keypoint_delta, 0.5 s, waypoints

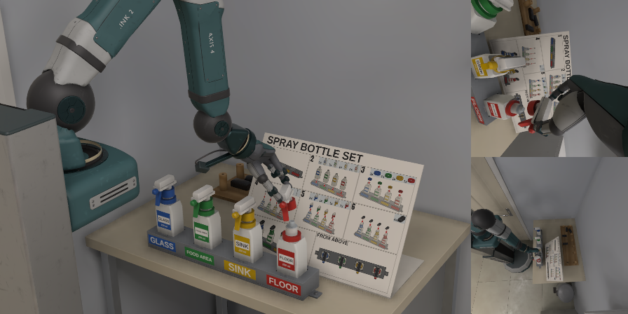R 76 646 1400, 54 82 -21, 35 1 94, 33, tips 16 14 125, 15 79 126, 6 45 63. Base. Camera 889, -1 38 93, 100 4 0

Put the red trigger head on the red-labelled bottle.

R502512495505499513495498483t499511499i501489499m500500500 B500500500
